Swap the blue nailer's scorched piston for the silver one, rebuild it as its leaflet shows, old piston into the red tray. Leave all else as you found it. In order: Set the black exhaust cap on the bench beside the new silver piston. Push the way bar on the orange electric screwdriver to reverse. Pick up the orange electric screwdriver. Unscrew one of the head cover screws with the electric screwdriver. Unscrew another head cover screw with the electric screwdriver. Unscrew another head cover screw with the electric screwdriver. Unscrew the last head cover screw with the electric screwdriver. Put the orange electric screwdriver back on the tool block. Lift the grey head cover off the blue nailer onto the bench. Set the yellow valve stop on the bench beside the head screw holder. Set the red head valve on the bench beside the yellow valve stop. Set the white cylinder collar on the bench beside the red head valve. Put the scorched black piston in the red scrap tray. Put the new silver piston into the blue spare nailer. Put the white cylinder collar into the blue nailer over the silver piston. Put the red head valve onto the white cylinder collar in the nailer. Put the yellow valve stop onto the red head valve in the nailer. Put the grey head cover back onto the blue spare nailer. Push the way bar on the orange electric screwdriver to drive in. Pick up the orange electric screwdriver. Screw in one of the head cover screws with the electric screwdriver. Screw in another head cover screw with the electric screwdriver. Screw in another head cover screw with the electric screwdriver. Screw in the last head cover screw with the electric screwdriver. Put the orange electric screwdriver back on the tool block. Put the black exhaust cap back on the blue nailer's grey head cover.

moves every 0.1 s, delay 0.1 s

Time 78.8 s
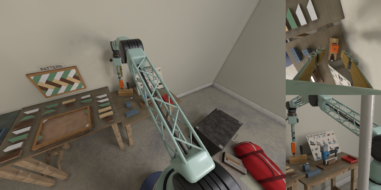C541 R439647499499600501506499600073e486540392 E482541

R539497474499518500500
R542498472499519500500
R542499471499518499500
R542500471499518499500
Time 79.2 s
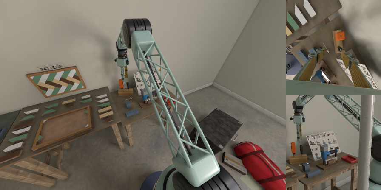C541 R456647487499600502533499594073e496518384 E482541

R543500471498519499500
R543500471498519499500
R542500472498519499500
R542500472498518499500
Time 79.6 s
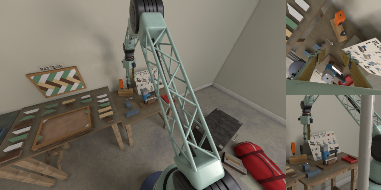C541 R474647475499600502558499581073e506502376 E482541

R542500472498518499500
R542501472498519499500
R542500472498519499500
R542501472498518499500
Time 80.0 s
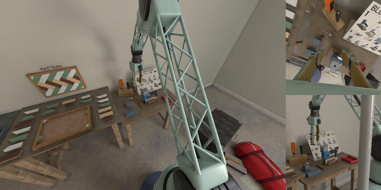C541 R492647462499600502579500562073e516492369 E482541

R539502474498517499500
R534506477497516499500
R521516486498510498500
R510527494
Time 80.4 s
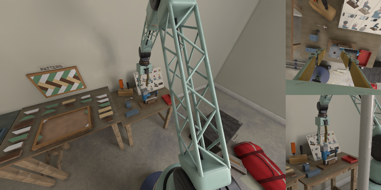C541 R506651452499600501590501543073e523487366 E482541

R502530499
R501527500499500499500
R500520500
R499516500
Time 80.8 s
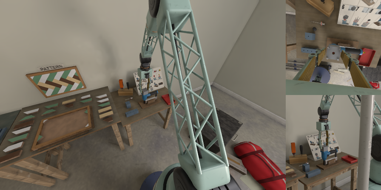C541 R507662452500600500591500542073e522493371 E482541

R499509501
hold
hold
R500499499500500500474
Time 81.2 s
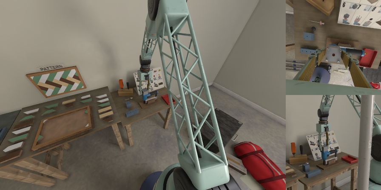C541 R507664452500600500591500543073e522494372 E482541

hold
R500500500
hold
hold
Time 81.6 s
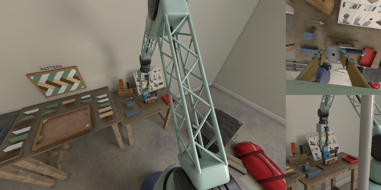C541 R507664452500600500591500542055e522494372 E482541

hold
hold
hold
R500494500
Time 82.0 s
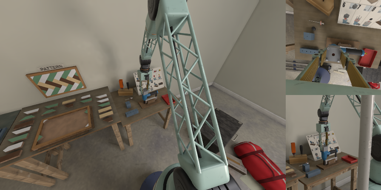C541 R507664452500600500591500542055e522494372 E482541

R500487500
R500476500
R501470500
R505467498
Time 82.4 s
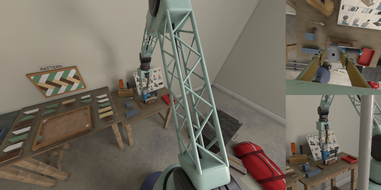C541 R507655452500600500591500543055e523489368 E482541

R512471497
R526483492
R540495488
R548502486
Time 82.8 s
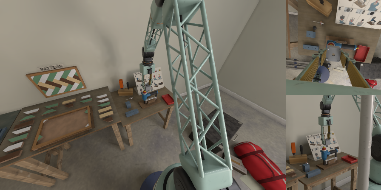C541 R517648448500600501590500543055e530483362 E482541

R550504485
R548510486
R546517487
R538529492
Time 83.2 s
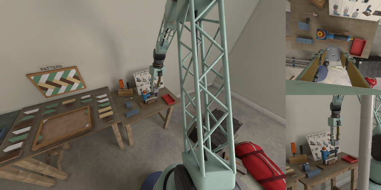C541 R538652442499600501590501543055e541481362 E482541

R530539495
R521546499
R514549501
R510550503
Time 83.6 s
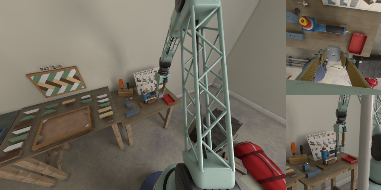C541 R548671441499600499591501542055e547491372 E482541

R508551503
R508550503
R507550503
R506547502
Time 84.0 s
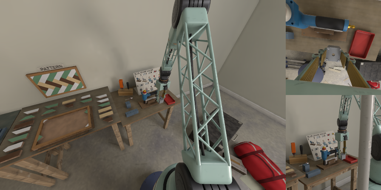C541 R552695442500600499590501543055e550506384 E482541

R503541501
R501530501
R500521500
R500515500
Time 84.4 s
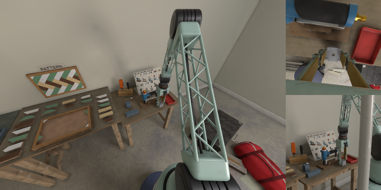C541 R553706443500600499590500543055e551516391 E482541

R499511500
R499505500
R500501500
hold
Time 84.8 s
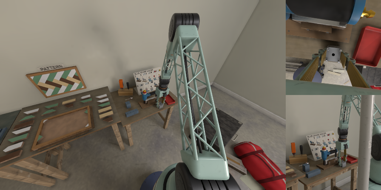C541 R553709443500600500590500543055e551518393 E482541

hold
R500502500500500500517
hold
hold
hold
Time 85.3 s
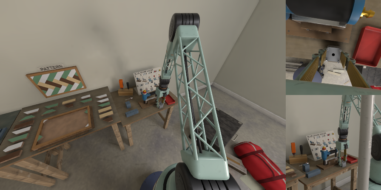C541 R553709443500600500591500543059e551518393 E482541

hold
hold
R500498500
R500492500
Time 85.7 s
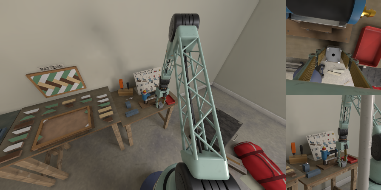C541 R553709443500600500591500543073e551518393 E482541

R499484500
R499472500
R498463500500500500466
R496457499
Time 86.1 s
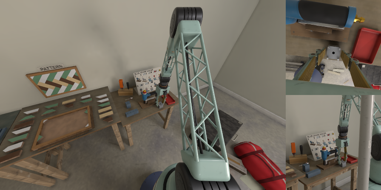C541 R552698443500600501591500542072e550509387 E482541

R492456498
R488454498
R484452498
R481452497
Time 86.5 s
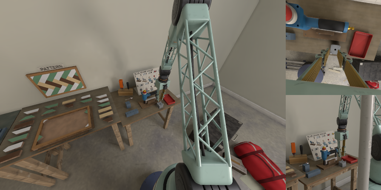C541 R548679442500600501591499542039e547495376 E482541

R480453497
R476455499
R470458502
R464466507
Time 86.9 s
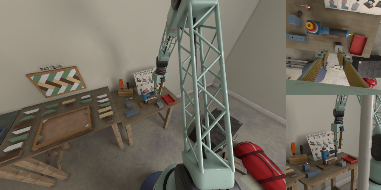C541 R537659441500600501591499542039e540484365 E482541

R458474511
R453486515
R451494517
R454502517
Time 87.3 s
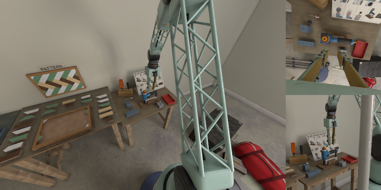C541 R516651448501600500591499542039e530484364 E482541

R459507515
R473514510
R487519505
R497519502
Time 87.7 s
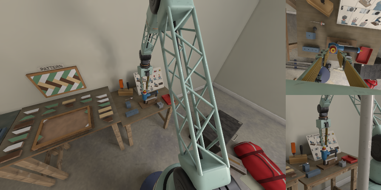C541 R507656452501600499591499542039e522490369 E482541

R499514500
R500508499
R500503500
hold
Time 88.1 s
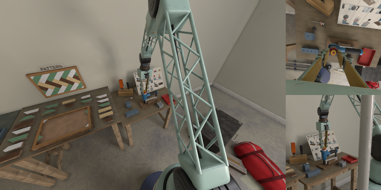C541 R507660452500600500591500542039e522492371 E482541

hold
hold
R500500500500500500476
R500500500
hold
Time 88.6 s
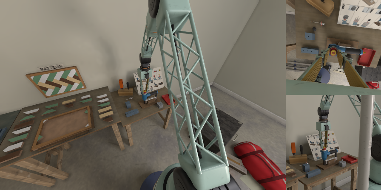C541 R507660452500600500591500542024e522492371 E482541

hold
hold
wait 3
R500494500
R500487498
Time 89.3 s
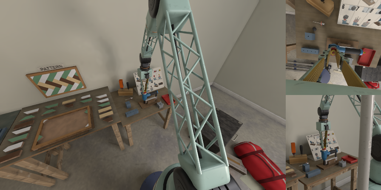C541 R507660452500600500591500542023e523491370 E482541

R499480490
R497480481
R495488466
R493499453
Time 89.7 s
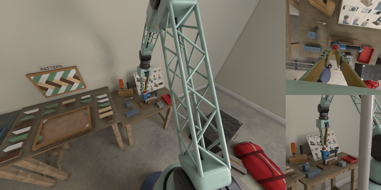C541 R505652444500600501591500543023e522484362 E482541

R492506448
R492509448
R492520453
R492531461
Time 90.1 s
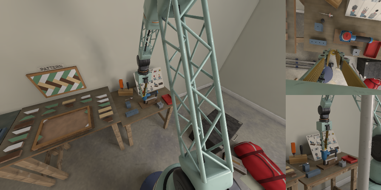C541 R501657423500600502591499542023e519477354 E482541

R493543473
R493549483
R494552490
R494552494
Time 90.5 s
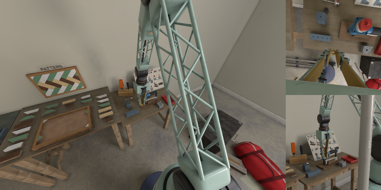C541 R498677413501600499591500542023e513487363 E482541

R494551495
R494551495
R495548496
R497543497
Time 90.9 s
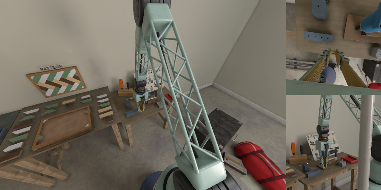C541 R496699412501600499591500542023e507503376 E482541

R499533498
R500523499
R500515500
R500511500
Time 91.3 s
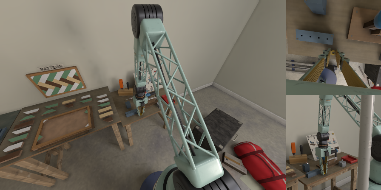C541 R495711411500600500590500543023e504512383 E482541

R500506500
hold
hold
R500501500500500500515
hold
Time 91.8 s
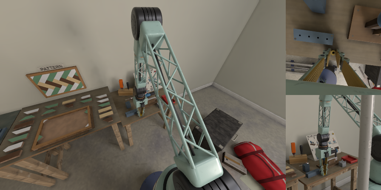C541 R495712411500600500590500543023e504513383 E482541

hold
hold
hold
hold
R500497500
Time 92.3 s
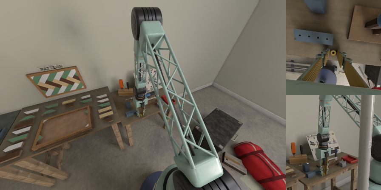C541 R495712411500600500590500543038e504513383 E482541

R500490500
R500477501500500500513
R501465501
R503457503
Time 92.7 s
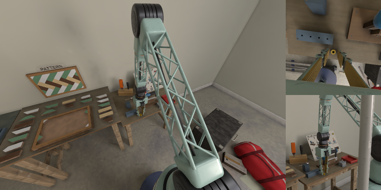C541 R496703411500600501590500543038e506505378 E482541

R506452506
R507449509
R508448510
R508449511
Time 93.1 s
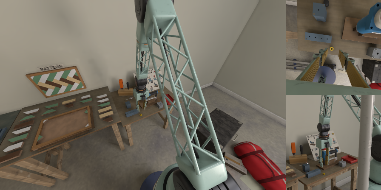C541 R498681415500600501590500543051e513490366 E482541

R508449512
R508451516
R509453522
R509461532
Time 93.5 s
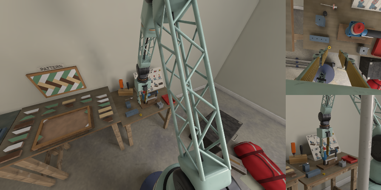C541 R502663420500600501591500543051e519479356 E482541

R508471541
R506483549
R505493553
R504503549
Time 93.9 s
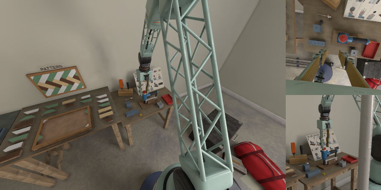C541 R505651438500600499590501543051e523482360 E482541

R504513539
R502520525
R501524512
R500523504
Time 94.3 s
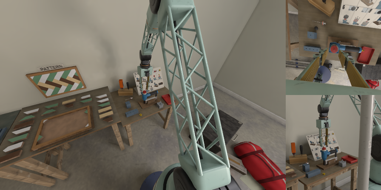C541 R507657451500600498591501543051e523491370 E482541

R500519500
R499512500
hold
hold
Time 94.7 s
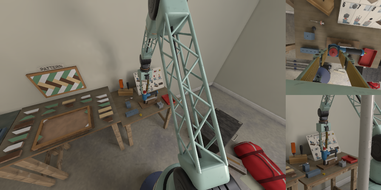C541 R507664452500600500591500543051e522494372 E482541

hold
hold
R500501500500500500477
hold
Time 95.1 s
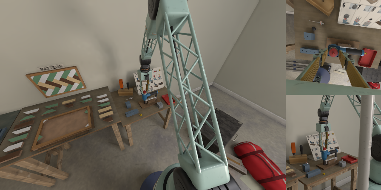C541 R507664452500600500590500543050e522493372 E482541

hold
hold
hold
hold
hold
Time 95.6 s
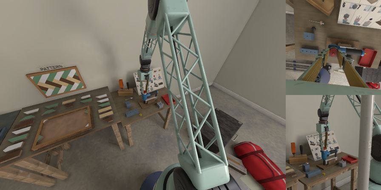C541 R507664452500600500591500543037e522494372 E482541

R500493500
R500487498
R502482489
R505484478
R508491464
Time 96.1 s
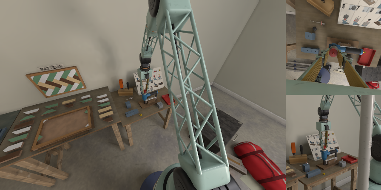C541 R507658449500600500591500543037e523488366 E482541

R509501454
R509514452
R508524455
R505536468
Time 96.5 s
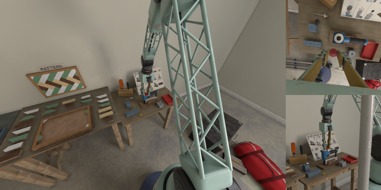C541 R511661430500600502591499543037e524481360 E482541

R503545478
R500551489
R499552494
R498552497
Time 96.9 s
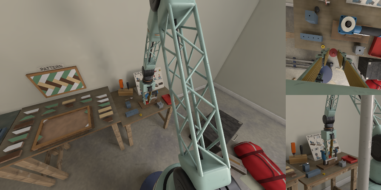C541 R511680422500600499590500543037e521493371 E482541

R498552497
R498547497
R499542498
R500532499
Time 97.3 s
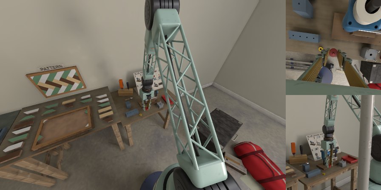C541 R510704421500600499590500543037e518508383 E482541

R500523500
R500514500
R500510500
R500506500
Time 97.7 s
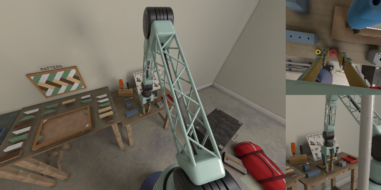C541 R510711420500600500590500543037e517514387 E482541

hold
hold
R500501500500500500514
hold
hold
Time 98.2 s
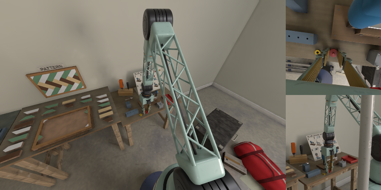C541 R510712421500600500590500543037e517514388 E482541

hold
hold
hold
R500497500
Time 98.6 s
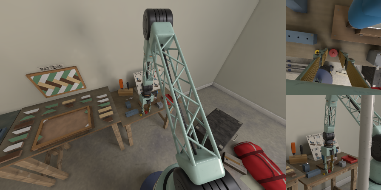C541 R510712421500600500590500543051e517514387 E482541

R500490500
R500478500500500500508
R501466501
R501457502
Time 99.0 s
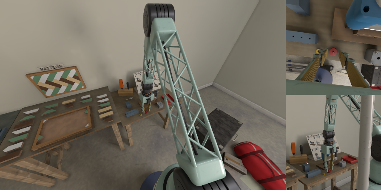C541 R511703421500600501590500543059e518507382 E482541

R501452504
R501450506
R502449507
R502449508
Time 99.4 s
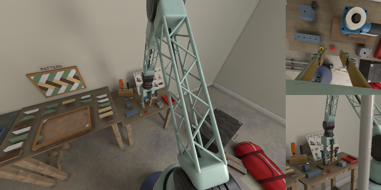C541 R511679423500600501591500543059e522492370 E482541

R501449511
R499452517
R497457525
R494468535
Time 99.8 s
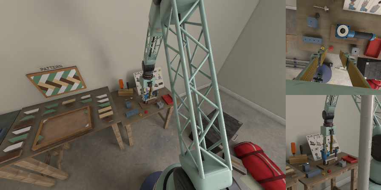C541 R511659432500600501591500542059e525482361 E482541

R491481545
R489496547
R490507542
R493515530
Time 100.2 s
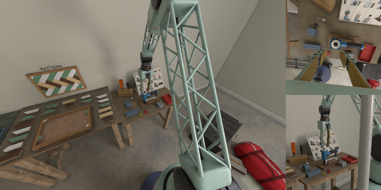C541 R508657448500600499591500542059e523489368 E482541

R496522515
R498522504
R499518500
R500512499
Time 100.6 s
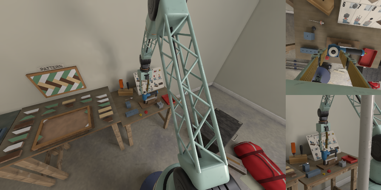C541 R507665452500600499591500543059e522495373 E482541

hold
hold
hold
R500500500500500500477
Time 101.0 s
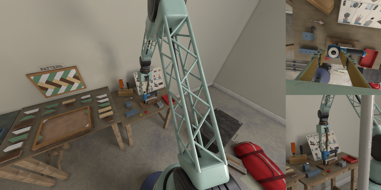C541 R507667452500600500590500543059e522495373 E482541

hold
hold
hold
hold
